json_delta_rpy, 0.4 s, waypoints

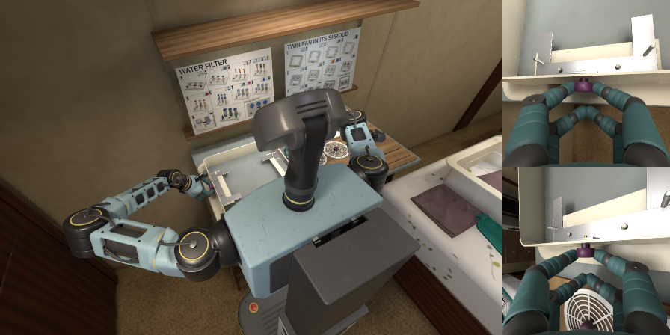R 470 -284 45, -51 40 -76, 82 -4 -57, 17, tips 18 -17 131, 19 16 131, -19 5 127, -19 -5 127. L 487 138 42, 19 -53 -83, -97 3 -24, 17, tips 19 13 129, 19 -20 132, -19 -5 127, -19 5 127. Base. Camera -188 204 828, 64 -27 -72, -44 -90 -6

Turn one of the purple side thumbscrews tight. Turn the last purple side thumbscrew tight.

{"right": {"position": {"x": -0.6, "y": 0.0, "z": 0.5}, "rotation": {"roll": -0.1, "pitch": 0.2, "yaw": 0.0}, "grip": 0.02, "thumb": {"thumb_x": 0.4, "thumb_y": 28.9, "thumb_z": -15.3}, "index": {"index_x": 0.0, "index_y": -38.0, "index_z": -24.0}, "middle": {"middle_x": 0.0, "middle_y": -27.5, "middle_z": -20.3}, "ring": {"ring_x": 0.0, "ring_y": 26.3, "ring_z": -19.5}}, "left": {"position": {"x": 2.4, "y": 1.0, "z": 1.6}, "rotation": {"roll": -1.1, "pitch": -19.4, "yaw": -0.4}, "grip": 0.02, "thumb": {"thumb_x": -0.4, "thumb_y": -25.1, "thumb_z": -13.4}, "index": {"index_x": 0.0, "index_y": 42.5, "index_z": -27.4}, "middle": {"middle_x": 0.0, "middle_y": 26.2, "middle_z": -18.5}, "ring": {"ring_x": 0.0, "ring_y": -26.3, "ring_z": -18.4}}}
